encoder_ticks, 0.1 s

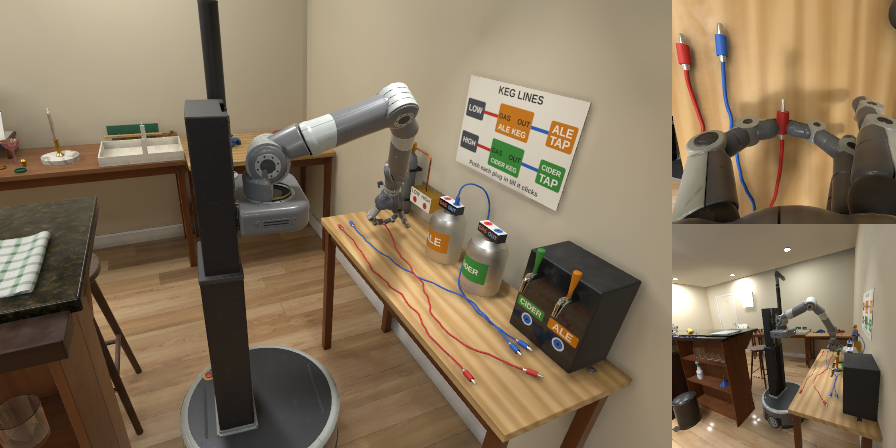R joints 10 64 40 101 -56 27 46, 569 280 815, 3 31 -95, 100 1 4, 8, tips 0 -18 157, 30 97 176, 0 13 160, -30 100 175. Torso joints 836. Base. Camera -102 -1112 1610, 28 84 -47, 95 -30 4
2159,2771,2499,3202,1416,2357,2575,8,0,-18,157,30,97,176,0,13,160,-30,100,175,836,0,0,2048

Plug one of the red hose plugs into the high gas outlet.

2130,2727,2461,3238,1433,2302,2712,0,0,-5,149,30,95,177,0,-10,145,-30,106,172,836,0,0,2048
